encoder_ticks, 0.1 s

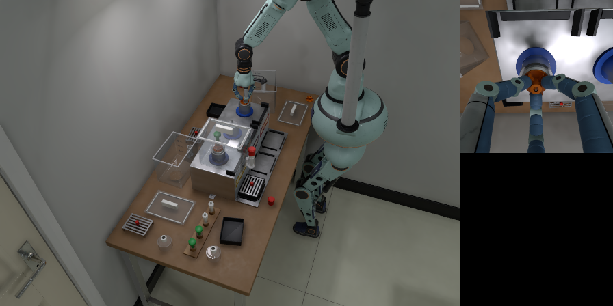R joints -20 23 119 -3 34 -37, 388 143 950, -2 0 -100, 51 86 -1, 16, tips 0 -17 146, 14 8 145, -14 7 145. Torso joints 308. Base. Camera -92 1488 2078, 27 -64 -72, -93 -37 -2
1823,2309,3399,2018,2440,1622,16,0,-17,146,14,8,145,-14,7,145,308,0,0,2048

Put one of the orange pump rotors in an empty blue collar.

1824,2309,3399,2018,2440,1622,30,0,-24,147,19,11,146,-21,11,146,308,0,0,2048
